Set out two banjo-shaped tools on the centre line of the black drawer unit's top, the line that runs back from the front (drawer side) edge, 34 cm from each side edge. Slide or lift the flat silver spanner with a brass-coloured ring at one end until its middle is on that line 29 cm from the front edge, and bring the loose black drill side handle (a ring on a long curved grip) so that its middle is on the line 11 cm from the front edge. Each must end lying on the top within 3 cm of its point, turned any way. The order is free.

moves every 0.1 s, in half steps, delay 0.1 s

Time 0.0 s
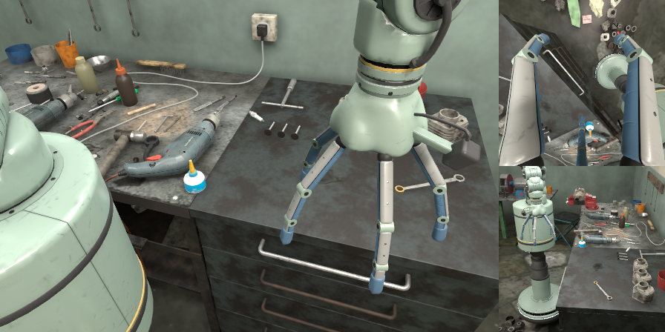C540 R530589329500600500405500532182t500400692i595469692m559581692r441581692l405469692e487483319

hold
R490502510500502500500t500506500i494502500m497495500r503495500l506502500
R476506524500504500500t500512500i489504500m493491500r507491500l511504500
R458510544500506500500t500511500i489503500m493491500r507491500l511503500
R442514562500510500500t500508500i490503500m494491500r506491500l510503500
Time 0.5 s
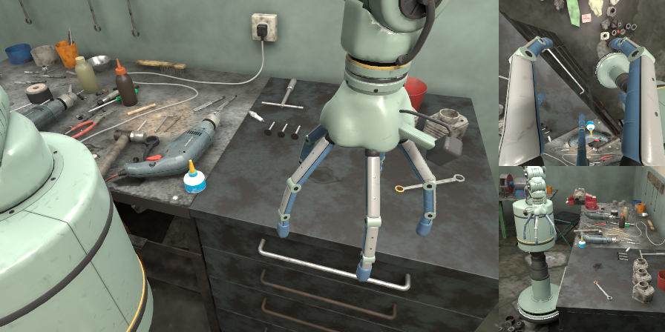C540 R525590334500600499406500535165t500411692i584473692m552572692r448572692l416473692e485481321

R431516573503512500500t500505500i490503500m494491500r506491500l510503500
R426516580503512500500t500505500i490503500m494491500r506491500l510503500
R424516581503512500500t500506500i490503500m494491500r506491500l510503500
R423518583503512503500t500508500i490503500m494491500r506491500l510503500
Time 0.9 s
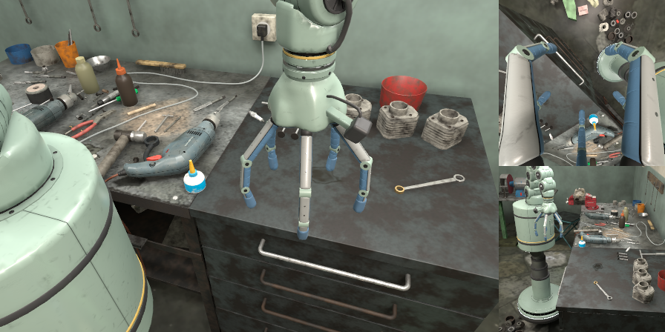C540 R510594350501600499410502543141t500419692i571477692m544560692r456560692l429477692e479477330

R421518581503514503500t500508500i489503500m494491500r506491500l511503500
R425516583504514502500t500509500i489503500m493491500r507491500l511503500
R421516584504512502500t500509500i489503500m493491500r507491500l511503500
R424516584504512502500t500509500i489504500m493491500r507491500l511504500
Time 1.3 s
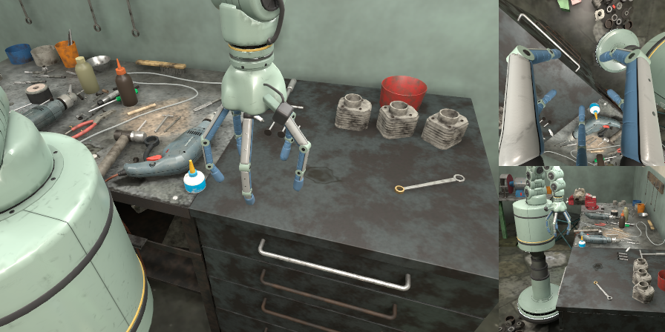C540 R494598366501600499414501551113t500431692i557481692m535548692r465549692l443481692e473475346

R423518583504512502500t500509500i489504500m493491500r507491500l511504500
R424518584503514500500t500510500i489504500m493490500r507490500l511504500
R422518585503514500500t500510500i489504500m493490500r507490500l511504500
R422518585503512503500t500510500i488504500m493490500r507490500l512504500
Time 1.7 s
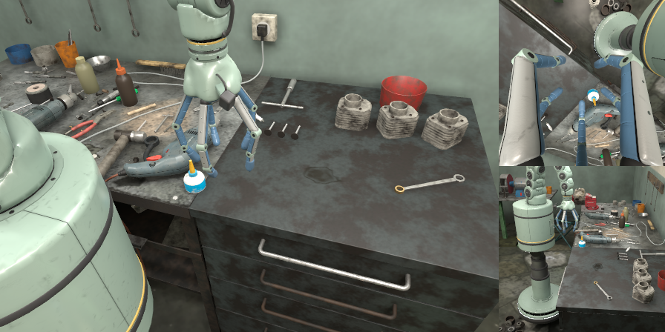C540 R477601384501600499420502560084t500444692i543486692m526536692r474536692l457486692e464475365

R423518583503512503500t500512500i488504500m493490500r507490500l512504500
R422518585504512502500t500512500i490503500m497495500r503495500l510503500
R422518585503512500500t500512500m497495500r503495500
R422516585503514500500t500513500m498497500r502497500
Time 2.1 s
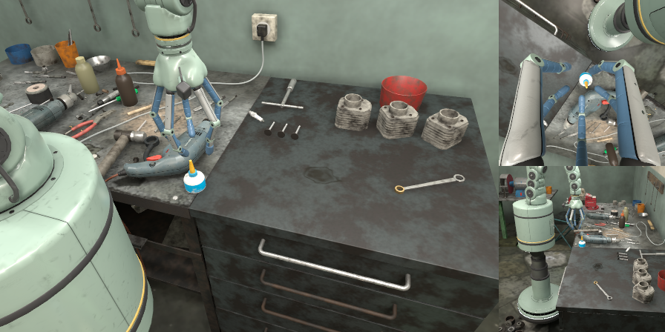C540 R461605400501600499425501566060t500460692i530490692m520527692r480527692l470490692e452478383

R422518585504514502500t500504499i493502498m495493498r505493498l507502498
R421520584504512502500t500513496i480506494m487482494r513482494l520506494
R421522584503512503500t500503499i498501499m499498499r501498499l502501499
R422522585503512503500t500510498i494502498m496494498r504494498l506502498
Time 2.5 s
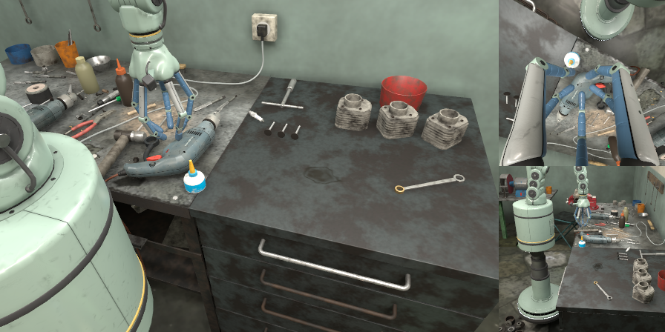C540 R444610417501600499432501573029t500473689i517495688m510514688r490514688l483495688e438482399

R424528584503512500500t500497502i512496503m507510503r493510503l488496503
R424532581503512500500
R425534583504512502500
R428538576504512502500
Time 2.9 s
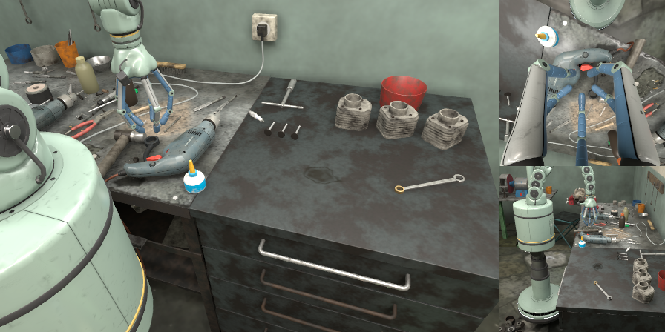C540 R429616434501600498439502579046t500470691i528491691m517524691r483524691l472491691e424490413

R442532565504510502500
R455526543504508502500
R475514530
R489506512
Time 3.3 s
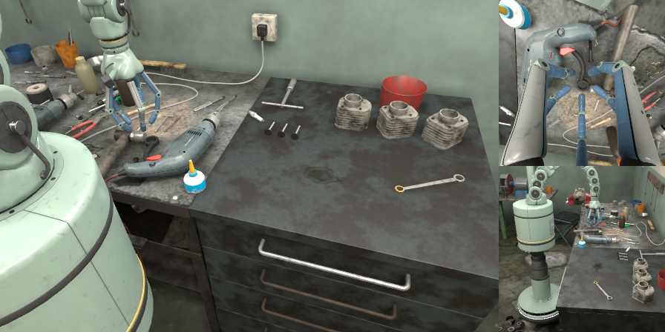C540 R419622444501600500444501583047t500470691i528491691m517524691r483524691l472491691e416496420

hold
hold
R498504501500500500500
R499516506
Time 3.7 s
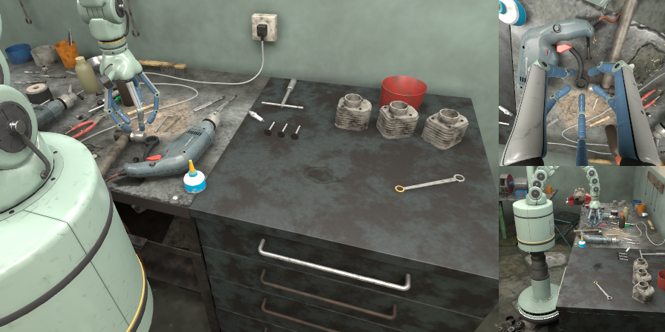C540 R419622445500600500444500583047t500470691i528491691m517524691r483524691l472491691e416496420

R502530509
R504550515500502500500
R505566519
R503574516
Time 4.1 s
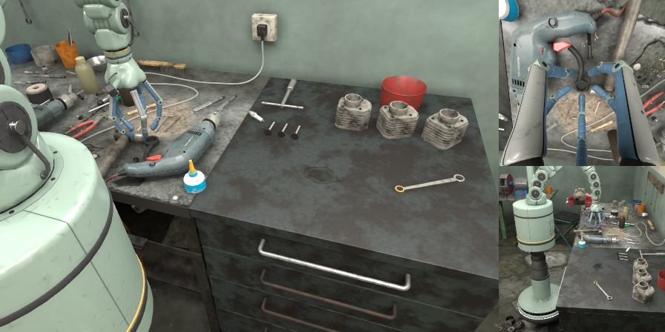C540 R419632447500600499445501583047t500470691i528491691m517524691r483524691l472491691e417506426

R502570509
R501554504
R501536502
R500518500
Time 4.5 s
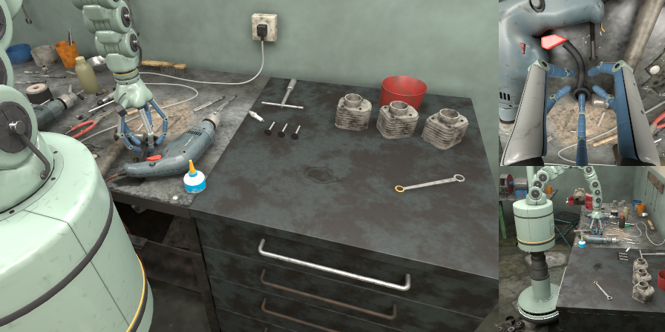C540 R420644448500600500445500583047t500470691i528491691m517524691r483524691l472491691e417516430

hold
hold
hold
R500502500
R500506500
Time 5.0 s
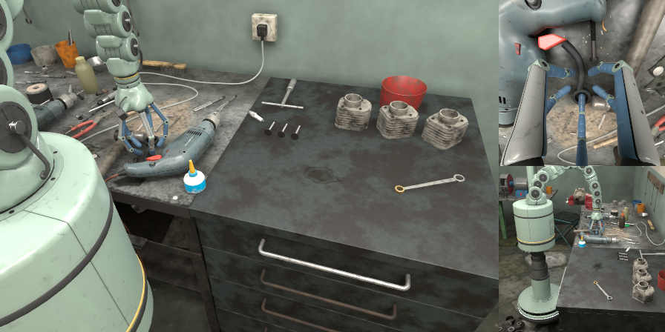C540 R419645448500600500445500583047t500470691i528491691m517524691r483524691l472491691e417517430

R500508500
R500510500
R500510500
R500500500i500500501
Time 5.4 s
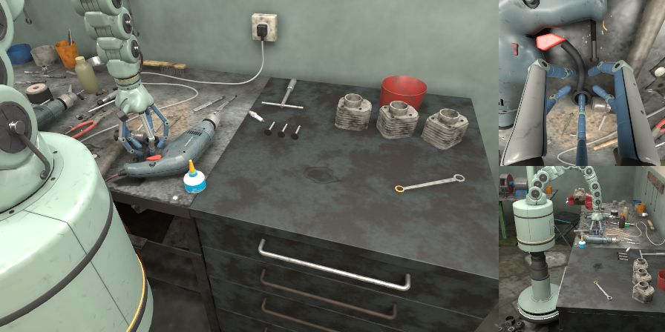C540 R419646448500600500445500583047t500470691i529491691m517524691r483524691l472491691e418518430

Rl500500501
hold
hold
hold
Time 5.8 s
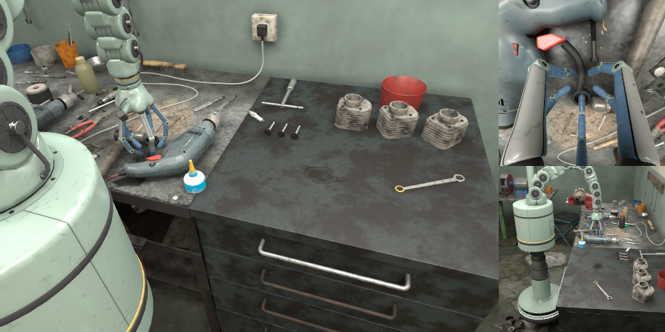C540 R419646448500600500445500583048t500470691i528491691m518524691r482524691l471491692e417517430

Ri501500500
Rt500504500i495502500m498497500r502497500l505502500
Rt500510500i490503500m494492500r506492500l511503500
Rt500511500i489504500m493491500r507491500l512504500
Ri488504500m493491500r507491500l512504500
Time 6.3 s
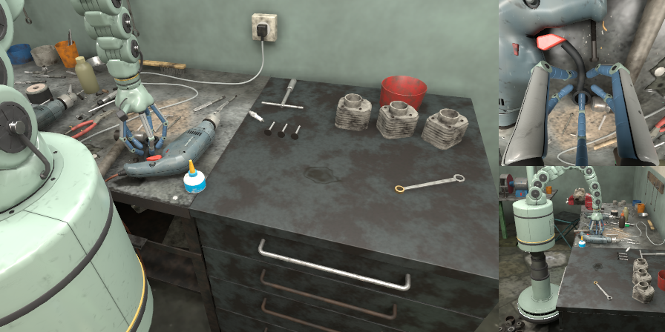C540 R419646448500600500445500583031t500478692i520493692m513517691r487518692l480494692e417517430

Rt500497500i500500499m494492500r499502500l506502500
Ri501500499m497496500l501500499
Rt500501499i497501499m500499500r502498499l503501499
Rt500510498i488504497m496495497r508489497l511504496
